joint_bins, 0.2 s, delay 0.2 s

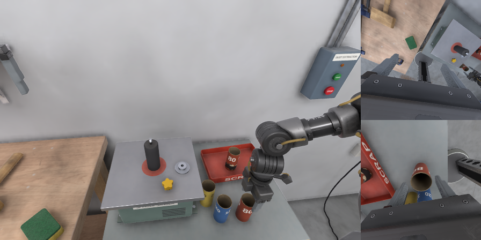R joints 93 63 -124 127 -63 -17 -107, 351 -397 131, 0 0 -100, -97 24 0, 71. L joints 143 6 -140 67 -81 63 132, 567 211 582, 0 0 -100, 0 -100 0, 110. Torso joints 931. Base. Camera 130 -32 753, 74 -30 -61, -37 -93 0

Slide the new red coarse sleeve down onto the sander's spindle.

122 126 128 124 133 124 125 158 128 128 128 128 128 128 128 255 128 128 128 128
